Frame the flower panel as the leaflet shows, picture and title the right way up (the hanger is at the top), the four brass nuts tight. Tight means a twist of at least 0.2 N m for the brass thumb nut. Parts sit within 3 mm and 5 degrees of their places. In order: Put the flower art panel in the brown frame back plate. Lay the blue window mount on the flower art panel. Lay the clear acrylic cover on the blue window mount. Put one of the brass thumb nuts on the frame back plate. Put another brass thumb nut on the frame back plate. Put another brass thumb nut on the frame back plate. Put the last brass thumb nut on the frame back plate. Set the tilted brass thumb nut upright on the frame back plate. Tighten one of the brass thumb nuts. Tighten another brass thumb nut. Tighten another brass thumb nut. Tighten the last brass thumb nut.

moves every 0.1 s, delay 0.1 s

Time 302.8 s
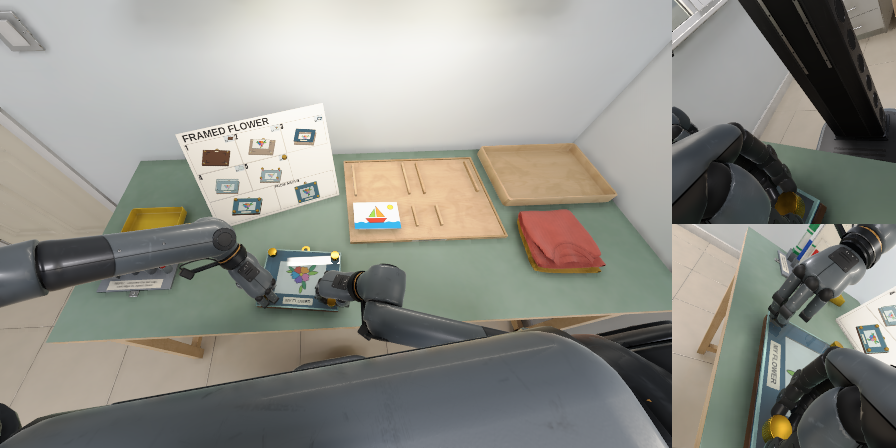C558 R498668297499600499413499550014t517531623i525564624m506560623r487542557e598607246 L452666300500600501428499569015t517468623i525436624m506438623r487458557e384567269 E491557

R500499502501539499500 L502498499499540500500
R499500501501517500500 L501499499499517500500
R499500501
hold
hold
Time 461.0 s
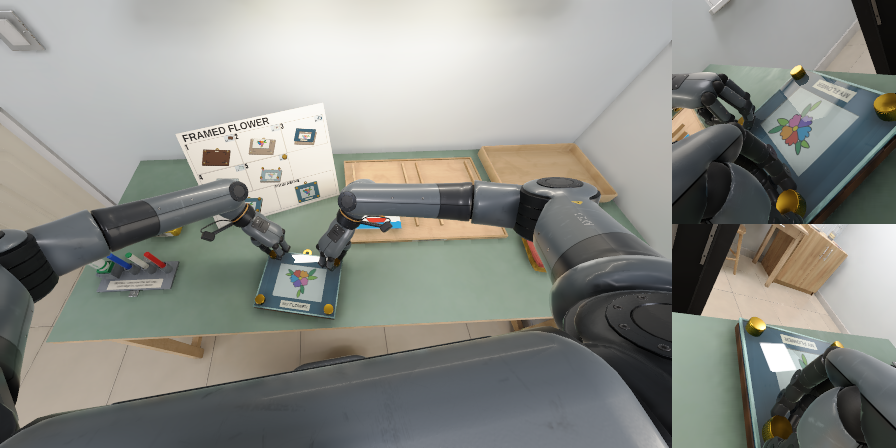C558 R501668326500600500426500432014t518531623i525563624m506560624r486543556e584580305 L456667332500600500406500534014t517468623i525435624m506440623r486457557e395574279 E491557

hold
hold
L500500499500498500500t502477491i499513496m500507497
L500500500500496500500t501492498i500504499m500503499
L500499500500496501500t500501500i500499500m500499500
L500499500501496501500t500501500i500499500m500499500
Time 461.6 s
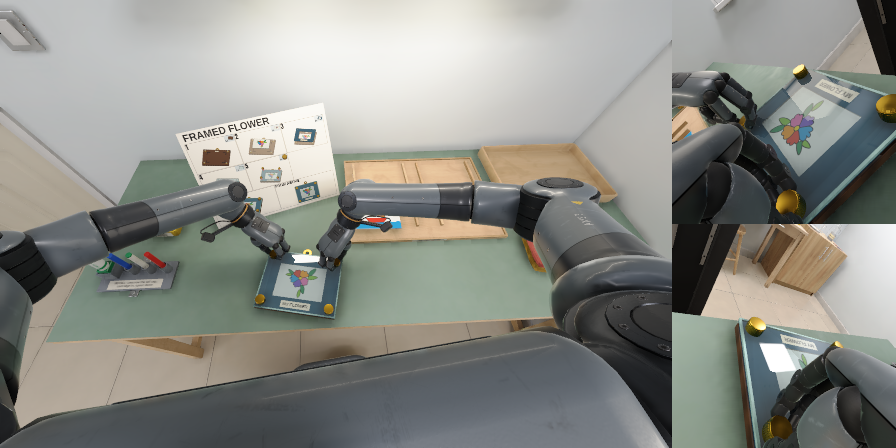C558 R501668326500600500426500432014t518531623i525563624m506560624r486543556e584580305 L456667332501600499405501531015t516468623i525435624m506439623r486457557e394574278 E491557

L500498500501496500500t500501500i500498500m500498500
L500498500500496500500t500502500i500498500m500498500
L500498500500497500500t500506500i500495500m500495500r500501501
Lt501507500i501495500m500493501r500501505
Lt501505500i500497500m500495501r500503507
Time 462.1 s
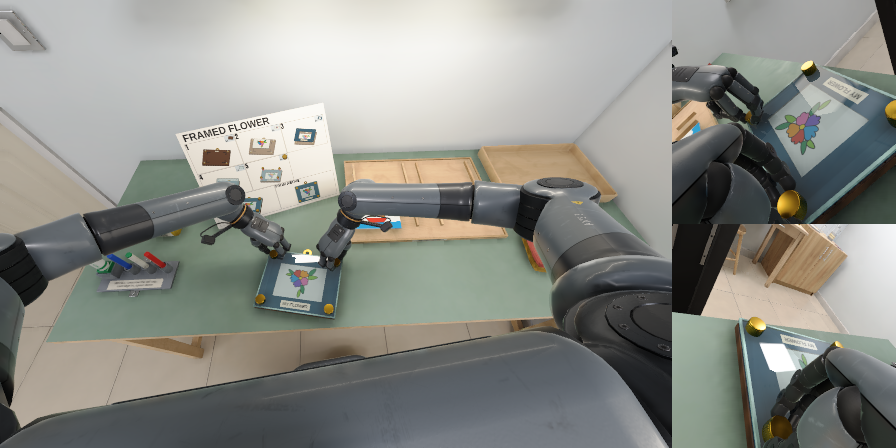C558 R501668326500600500426500432014t518531623i525563624m506560624r486543556e584580305 L456667332500600500403500525023t516472624i526431624m506435623r486457557e393573277 E491557

Lt500502500i500501500r500502507
hold
Lt500496500m500502501r500500503
L500499499t500494500i500504500m500504500
L500498497i500504500m500504500
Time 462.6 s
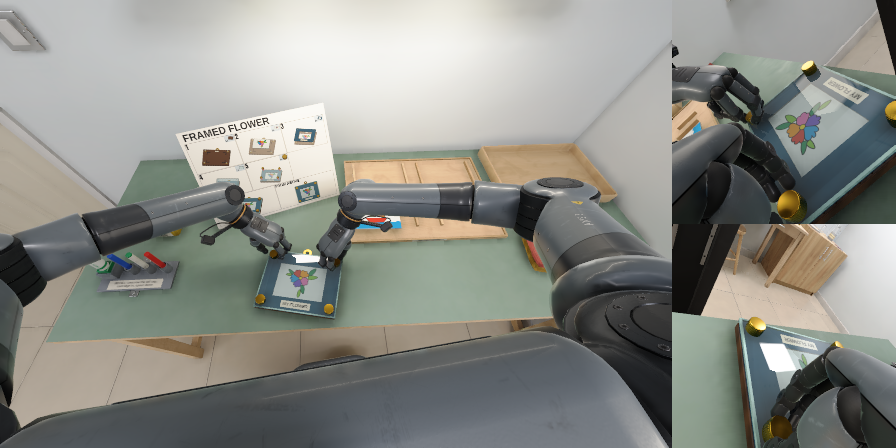C558 R501668326500600500426500432014t518531623i525563624m506560624r486543556e584580305 L456666332500600500403500525030t517476624i526429624m506431624r487460566e393573277 E491557

Lt500496500i500504500m500505500
Rt503528489i499483494 L501499499t500496500i500504500m500504500
Li500504500m500499500
R500499500500501500500 Lt500500499i500499500m500501500
R500499500500507500500 Lt501488497i500504499m500506498r500500499
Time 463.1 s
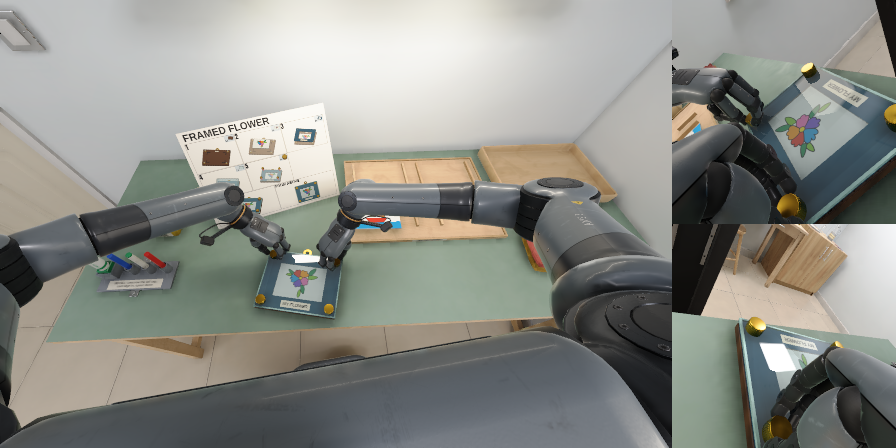C558 R501668326500600500426500432014t517531623i525563624m506560624r486543556e584580305 L456666332500600500403500525020t517471624i525434625m506435625r487460567e392573277 E491557

R500499499500514500500t502525490i499485494m500487494 Lt502480493i499509497m500511496r500500497
R500499499500517500500t502519494i499488496m500490496
R500499499500517500500 Li499509497r500500497
R500499500500517500500 Lt501483495r500500497
R500499500500517500500t504520493i499489496 Lt501484495i499508498r500500497
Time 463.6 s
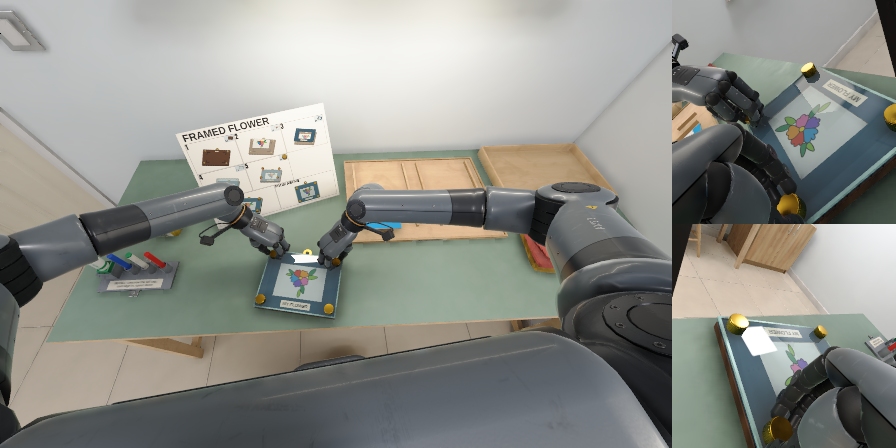C558 R501668326500600500413500451015t515530623i525562624m506560625r486543556e589580302 L456666332500600500403500525016t517469623i525435624m506436624r487460564e392572277 E491557

R500499500500517500500m500490495 Lr500500497
R500499500500517500500t505524492i499488496m500489495 Lt501484495m500508497r500500497
R500499500500517499500t506527490i499486495m500487494 Lt501485495i499507498
R500499500500517500500t506530488i499485494m500486493e509499493 Lt501486496r500499498
R500499500500513500500 Lm500507497r500499498
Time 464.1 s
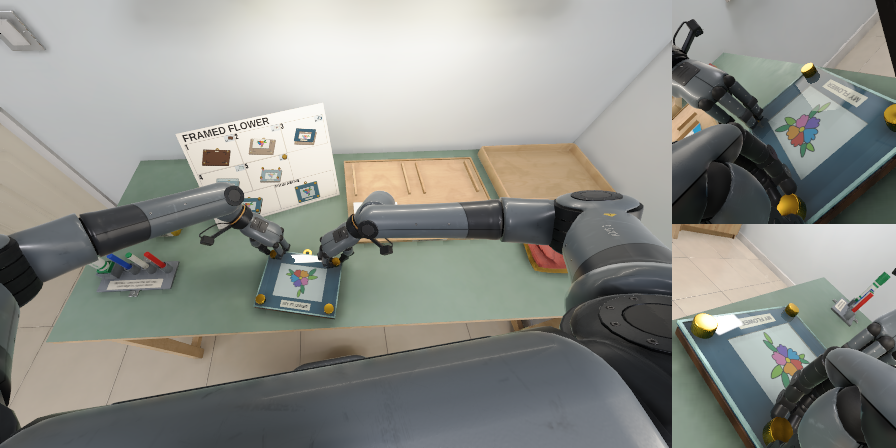C558 R501668326500600499402500478015t515530623i525562624m506560625r486543556e595580298 L456666332500600500403500525016t517469623i525435624m506436624r487460559e392572276 E491557

R500499500500508500500t507530488 Li500506498
R500499500501506500500 Lr500499499
R500499500500506500500
R500500500500499500500
hold
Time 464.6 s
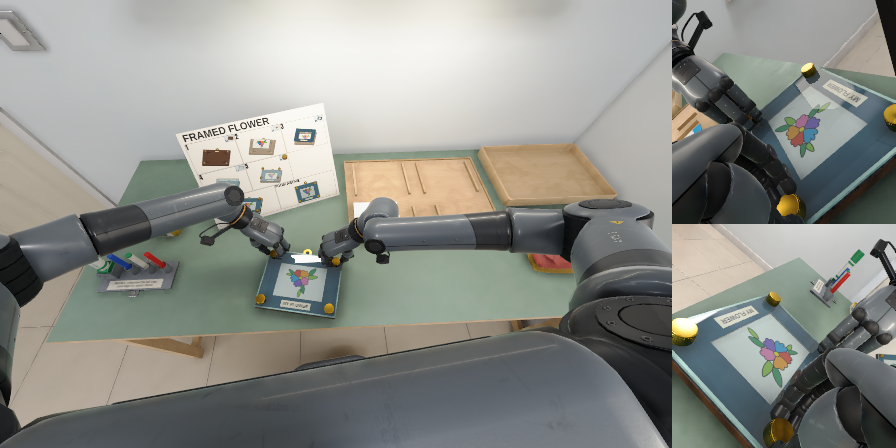C558 R501668326500600500400500497014t514530623i525561624m506560624r486543556e597581295 L456666332500600500403500525017t517469623i525435624m506436624r487458557e392573276 E491557

hold
Rt508530488
hold
Rt507524491i499488496m500489495 Lt501489497i500505499m500506498r500499500
R500498500t502510498i500496499m500496499 Lt500496499i500502500m500502499
R500496500t499500500i500501500m500501500 L499499499500499500500t500501500i500499500m500499500r500501500
R500496500500499500500t500499500i500501500m500501500 L499499499500498500500t500501500i500499500m500499500r500501500
R500497500500498500500t500499499i500501499m500501499 L500499499500498500500t500502500i500498500m500498500
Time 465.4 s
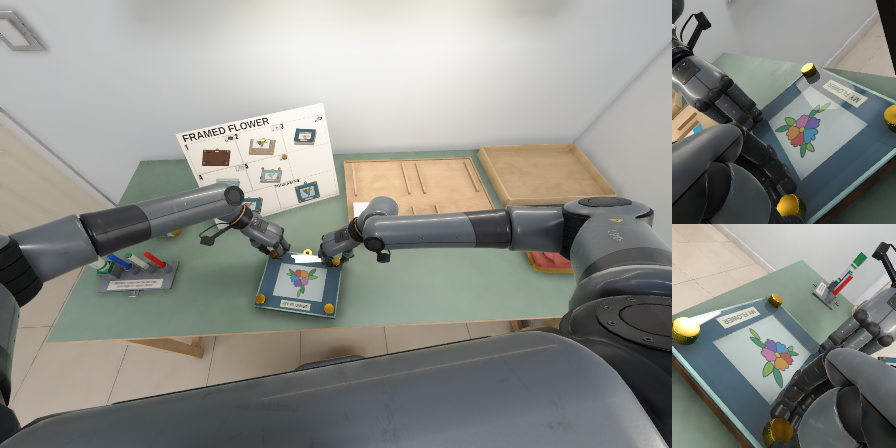C558 R501668326500600500400500495017t514528623i525563624m506561625r486543556e597580296 L456666332500600500403500524019t517470623i525435625m506435625r486457557e392572276 E491557

R500499499500497500500t501498499i500501499m500501499 L500500500500497500500t500502500i500498500m500498500
R500500499499496499500t501496500i500504500m500505499r500500501 L500500500500496500500t500504500i500496500m500496500
R501499499500490499500t502495501i501507501m500509500r500499505 L500499500500490500500i500499500m500497500
R501499500500483500500t502497501r500497506 L500498500500483500500t500503500i500499500r500501503
R500499500500481500500t501499500i500502500m500504500r500498507 L499499500500481500500t500502500r500501505
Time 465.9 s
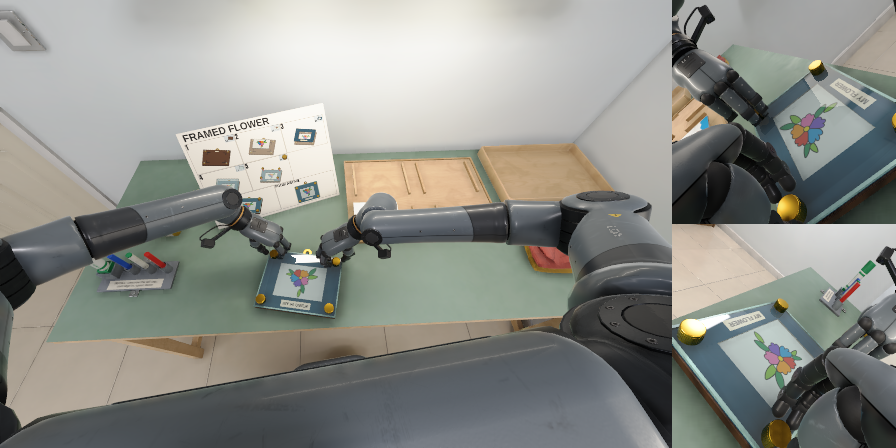C558 R501667326500600500401500485027t515524623i525568624m506567624r486543558e596578298 L456666332500600500401500515027t517474623i526431624m506431625r487458557e390572275 E491557

R499499500500482500500t501501500m500500501r500499505 L499500499500482500500i500499500r500500506
R500499500499488500500i500499500m500499500r500500504 L500500500501489500500r500501506
Lr500501505
R500500500
L500499500500500500500
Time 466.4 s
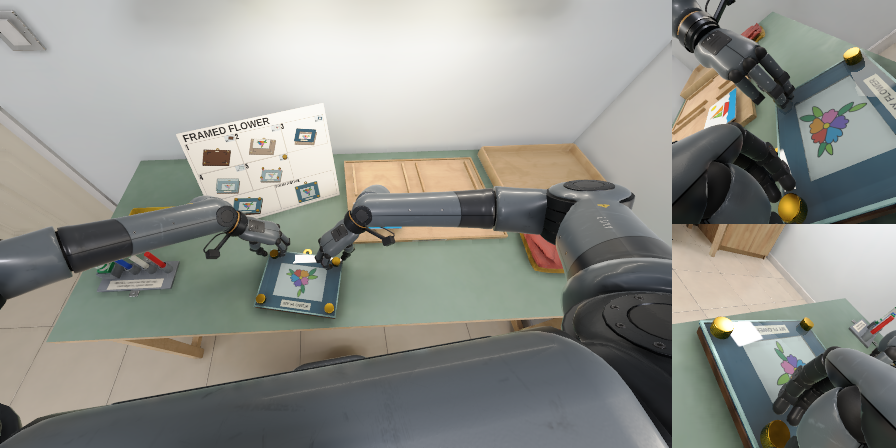C558 R501667326500600499408500461030t517523623i526570624m506570625r487540566e592578302 L456665332500600500401500490029t517476623i526430624m506430625r487460565e387570271 E491557

hold
L500500500
R500501501501500500500 L500501500
R500501501501500501500 L501502500
R500502500 L501503500
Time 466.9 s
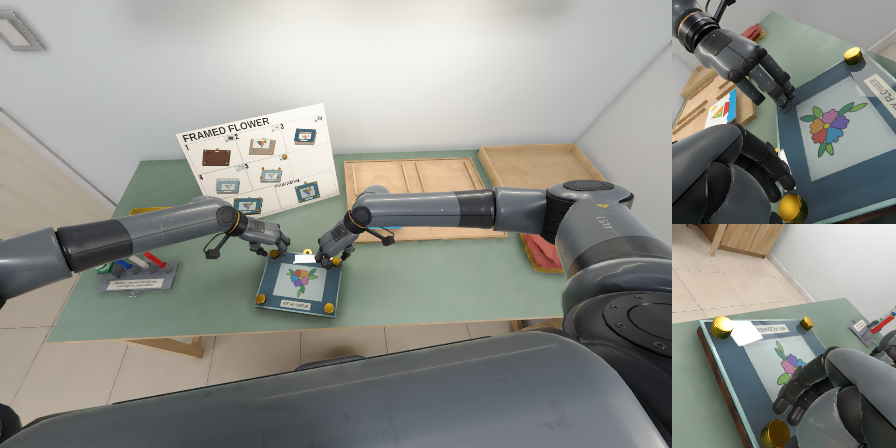C558 R501667326500600500408500461030t517523624i526570624m506570624r487540566e591578302 L456666332500600500401500490029t517476623i526430624m506430625r487460566e387570271 E491557

R500502500 L500503499
R500502500 L500502499
R500502500 L500502500
L500502500
R500501500
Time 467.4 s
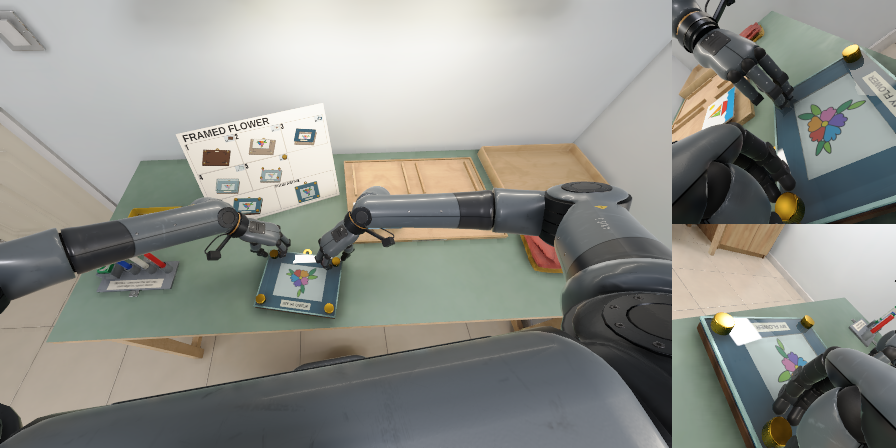C558 R501668327500600500408500461030t517523624i526570624m506570624r487540566e591578302 L456667332500600500401500490029t517476623i526430624m506430625r487460566e387571271 E491557

R500501500 L500501500m500499500
R500500500 L500500500
Ri500501501
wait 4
Ri500499500 Lm500501500
R500500500t500505500i499494500m500495500 L500498500t500495500i500504500m500505500
R500499500500501499500 L500496500499500500500
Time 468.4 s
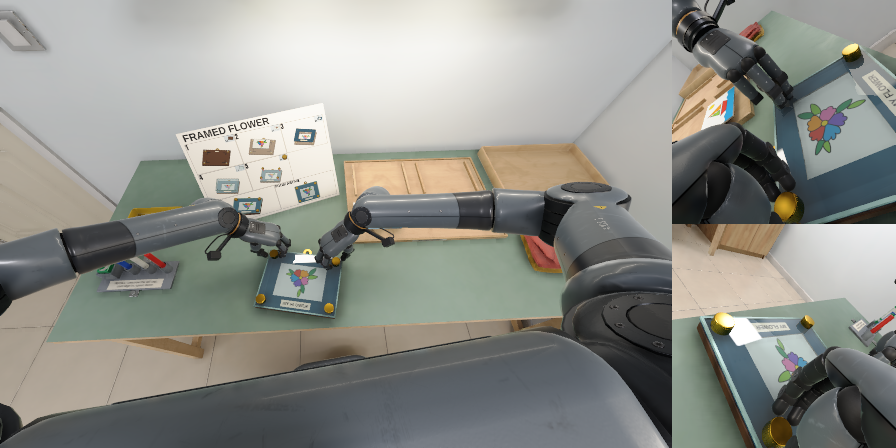C558 R501668327500600500408500461030t517523624i526569625m506570624r487540566e591579302 L456667332500600500401500490029t517476623i526430624m506430625r487460566e387571271 E491557

R501499500501502499500t500505500i499493499m500495500 L500496500i500504500m500505500
R500500500501502500500t500504500i499493499m500495500 Lt500496500i500504500m500505500
R500501500500502500500t500499500i500498500m500495500 Lt500499500i500502500m500501500
R500501500500503500500m500495500 L500500500t501490497i500505498m500506497r500499499
R500501500500504500500t500502499i500498499m500500499 Lt502478492i499510496m500511494r500500497
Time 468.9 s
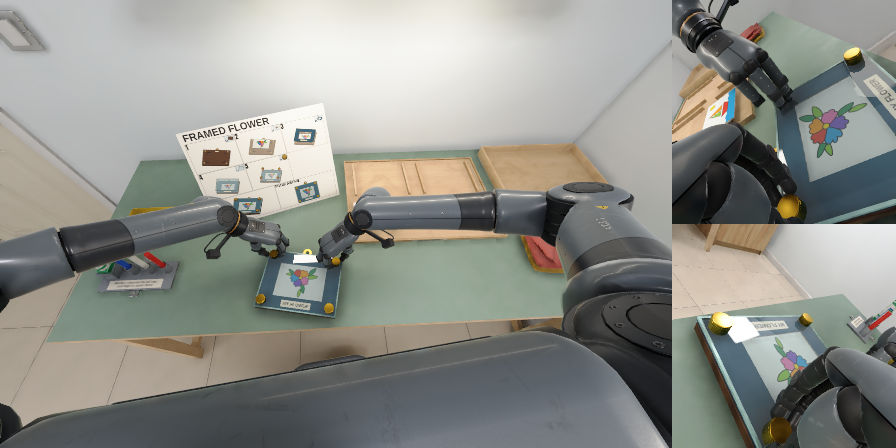C558 R501668327500600501407500464019t517527624i525563625m506563625r487540566e591578301 L456666332500600499401500490020t517471624i525435625m506435625r487460566e387570271 E491557

R500501500500506500500t501516496i499492497m500495497r500500499 Lt503474490i499513496m500513494
R501501500500509500500t503528491i499486495m500490495r500500497 Li499513496r500500497
R501500500500511500500t505535486i499483494m500485493 Lt503474490i499514496m500514495r500500497
R500500500500512500500t505533487r500500497 Lt502478492m500512495r500500497
R499500500500512500500i499483494r500500497 Lt502484494i499508498r500500497
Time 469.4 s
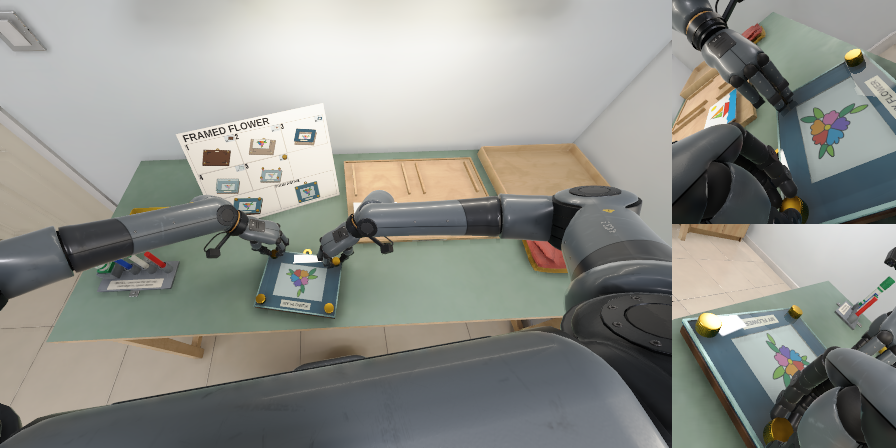C557 R501668327500600500403500477015t516530623i525562624m506562624r487540564e594579300 L456665332500600500401500490006t517462621i525440623m506438624r487460562e387570272 E491557

Lt502486494i500506498m500509496r500500497
R499500501500502500500t508532486r500500497 Lt502489496i500504499m500507497
Lt501493498i500502500m500506498r500499498
Rr500501497 Lt501496499i500501500m500504498
R500500501501502500500 Lt500499500i500499500m500503499r500499499
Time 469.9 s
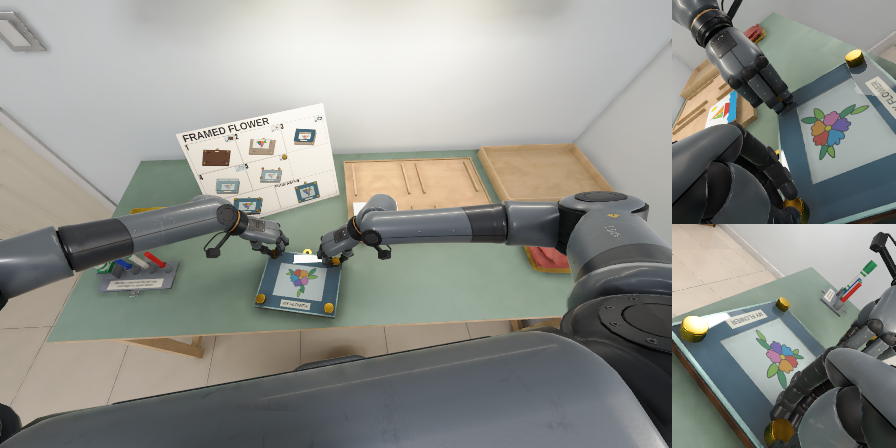C557 R501668326500600500401500488014t514530623i525561624m506561624r487540560e595579298 L456665332500600500401500490006t517462621i525441623m506439624r487460558e387570272 E491557

R500500501501507500500 Lt500501500m500502499r500499499
R500500501500513500500t509532486r500501499 Li500498500m500501499r500499499
R500500502500516500500 Lt500499500i500499500m500502499r500499499
R500500502500515500500 Lt501496499i500501500m500503499
R500500502501510500500 Lt501493498i500503500m500505498
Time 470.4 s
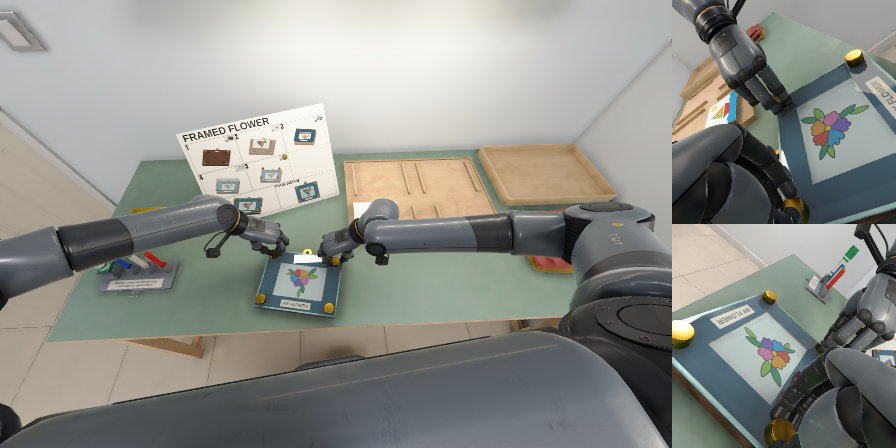C557 R501668326500600500400500504014t513530623i525561624m506562624r487542557e598582294 L456665332500600500401500490007t517463621i525440623m506439624r487458557e387570272 E491557

R500499502501504499500 Lm500506498
Rt512532487r500501499
R500500502 Lt501494498m500505498
Rt510524492i499488496m500488495 Lt501496499i500501500m500504498
R500500501500499499500t501509498i500496499m500496499r500499500 Lt500497500m500503499
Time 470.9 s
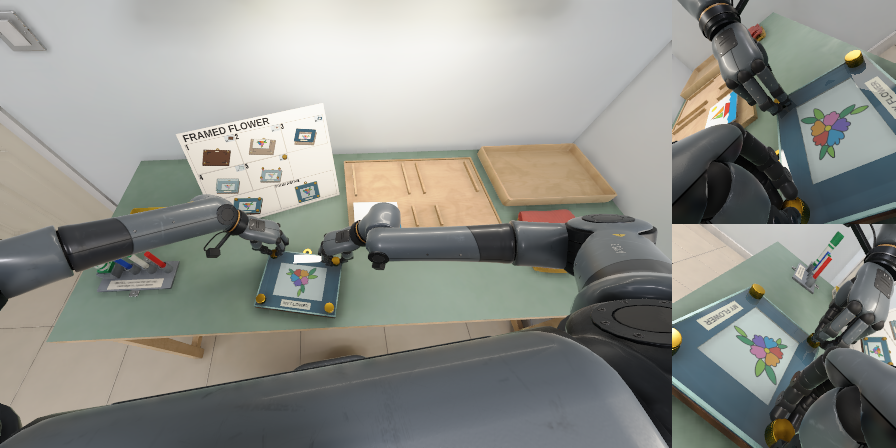C557 R501668326500600500401500512014t514530623i525560624m506562624r486543556e599584291 L456665332500600500401500490006t517463621i525441623m506439624r486458556e387570272 E491557

R500500501500496499500t497500499i500501500m500501500r500499501 Lt500498500i500500499
R500500501500495500500t497499499i500502500m500501500 Lt500499500i500499500m500502499
R500499501500495500500t498499499i500502500m500502500 Lt500501500
R500499501500495499500t499499500i500502500m500502500
R500499501500496499500t500496500i500505500m500506500r500500501
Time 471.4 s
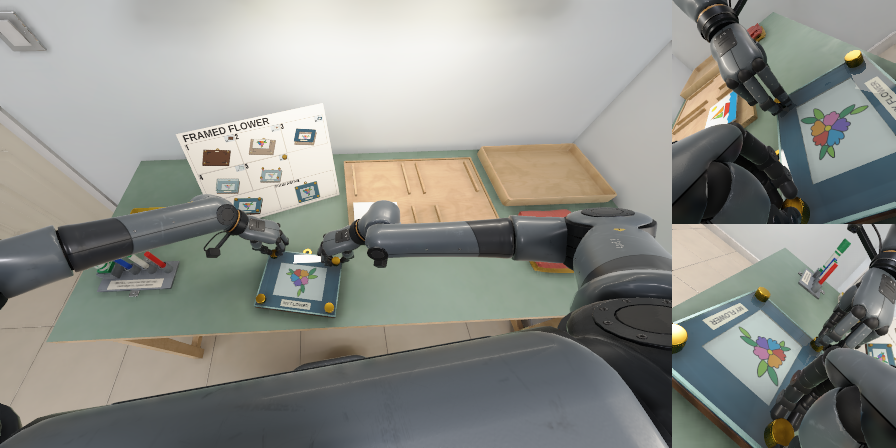C557 R501668327500600501400500505020t512527623i525563625m506564625r487542557e598582293 L456665332500600500401500490007t517463622i525440623m506439624r486458556e387570272 E491557

Rt502495501i501507500m500506500r500499505 Lt500499500
R500500500500499500500t503496501m500504500r500498506 Lt500497499i500501500m500503499
Rt504499500i500503500r500498506
Rr500499505 Lt501496499
hold
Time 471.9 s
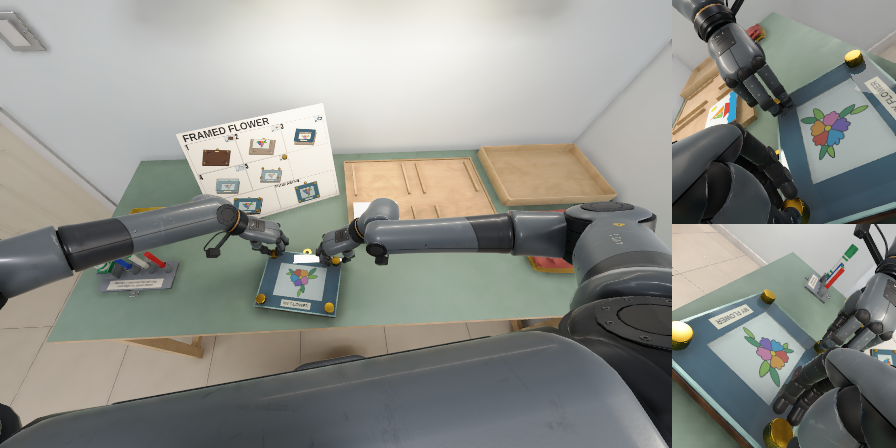C557 R501668327500600501400500501031t515523624i526570625m506570625r487540563e598581295 L456665332500600500401500490007t517463621i525440623m506439624r486458556e387570272 E491557

hold
Lt500497500
R499501501e499497503
Lt500498500
R500501501 Lt500499500i500499500m500502499
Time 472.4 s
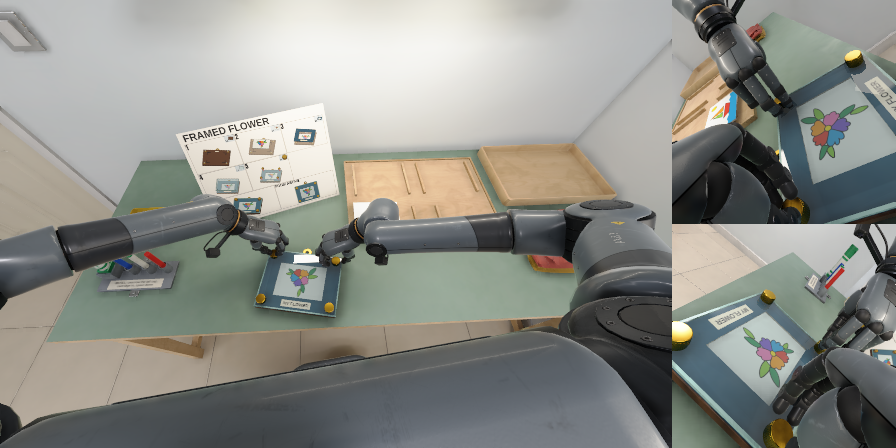C557 R501668327500600501400500501030t517523623i526570625m506570625r487540566e598581295 L456665332500600500401500490006t517462622i525440623m506439624r486458556e387570272 E491557

Lt500501500
Lt500503500i500499500m500501499r500500501
R500500501t500504500i500495500m500495500 Lt501496498i500502499m500504498r500500502
R500499502499500500500 L499507499t502485494i499508498m500509496
R501499502i500495500m500495500 L499507499500501500500t503477490i499512496m500513494
Rt500503501i500495500m500495500 L499508499500502500500t503476489r500500499
R500501501 L499509499499502500500
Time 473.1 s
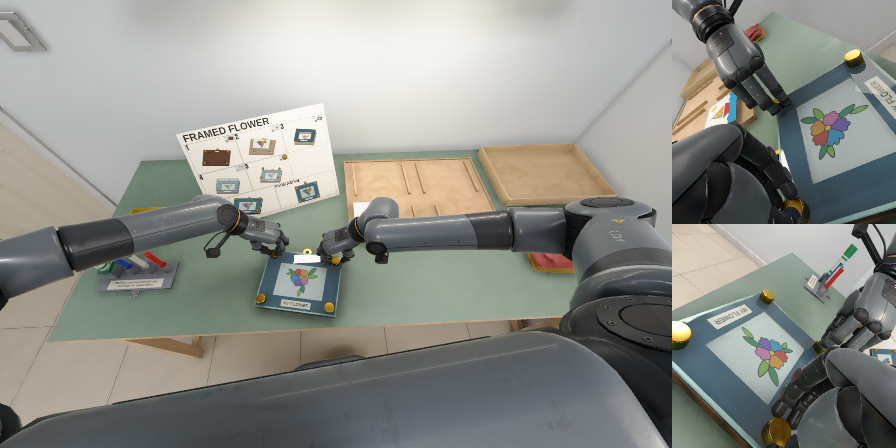C557 R501668327500600500400500501022t517527623i525566625m506565625r487540566e597580296 L456665333500600500400500490006t517463621i525441623m506439624r487458558e387570272 E491557

Rt500504500i500500499m500499500 L499509499499503500500
Rt501506498i500496498m500497498 L499509499500504500500
Rt502516495i499491497m500492496r500501498 L499509499500505500500
Rt502523492i499486497m500488495r500500497 L499509499499508500500
Ri499486496m500488495 L498509499499511500500
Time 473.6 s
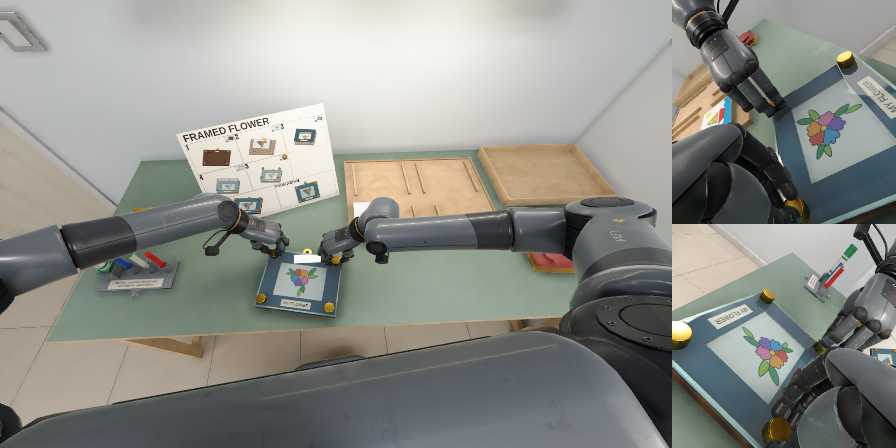C557 R501668327500600500400500501017t517530623i525564624m506563624r487540566e597580296 L456665333500600500400500497006t517462621i525441623m506439624r486458557e387571273 E491557

Rt502522492r500500497 L499509499499512500500
Rt503520493i499488496m500490496r500500497 L499509499500512500500
Rt503518494i499489497 L499509499500510500500
Rt502517495i499490497m500491497r500500497
Rt502516495m500492497
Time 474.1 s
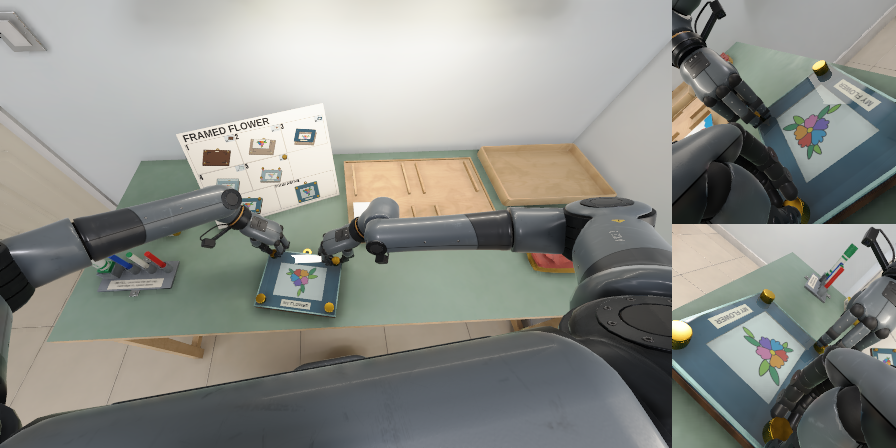C557 R501668327500600500400500501016t517530623i525563625m506562624r487540561e597580296 L456665333500600500401500516005t518462621i525441623m506439624r486458557e390573275 E491557

Rt501514496i499491497m500493497r500501497
Rt501513496
Rt501512497i499492498m500494498 L498512498499504500500
Rr500501499 L498516498499510500500
L497518497499515500500
